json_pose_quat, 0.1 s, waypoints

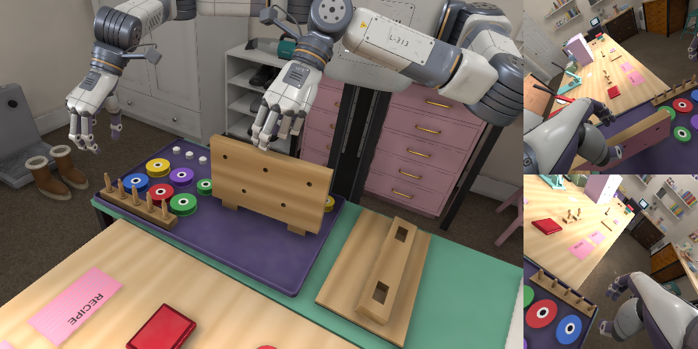R 668 -415 145, 0 0 -100, 100 -4 0, 42, tips 15 18 124, 24 75 125, 6 75 125, -10 40 67, -21 39 60. L 581 -83 213, 0 -18 -98, -100 0 0, 41, tips 15 -19 125, 24 -75 125, 6 -75 125, -10 -40 67, -21 -39 60. Base. Camera 1086 122 535, -73 -31 -60, -43 90 6
{"right": {"position": [0.668, -0.415, 0.145], "rotation": [0.000, 0.723, 0.691, 0.000], "gripper": 0.042, "thumb": [0.015, 0.018, 0.124], "index": [0.024, 0.075, 0.125], "middle": [0.006, 0.075, 0.125], "ring": [-0.010, 0.040, 0.067], "little": [-0.021, 0.039, 0.060]}, "left": {"position": [0.581, -0.083, 0.213], "rotation": [0.063, 0.705, -0.704, 0.065], "gripper": 0.041, "thumb": [0.015, -0.019, 0.125], "index": [0.024, -0.075, 0.125], "middle": [0.006, -0.075, 0.125], "ring": [-0.010, -0.040, 0.067], "little": [-0.021, -0.039, 0.060]}, "base": [0.000, 0.000, 0.000]}

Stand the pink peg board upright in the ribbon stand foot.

{"right": {"rotation": [-0.002, 0.722, 0.691, 0.000], "thumb": [0.015, 0.019, 0.124], "middle": [0.006, 0.074, 0.125], "ring": [-0.010, 0.040, 0.066], "little": [-0.021, 0.039, 0.059]}, "left": {"position": [0.581, -0.083, 0.198], "rotation": [0.062, 0.703, -0.705, 0.068], "gripper": 0.042, "thumb": [0.015, -0.018, 0.125], "index": [0.024, -0.075, 0.126], "middle": [0.006, -0.075, 0.126], "ring": [-0.010, -0.040, 0.066]}}
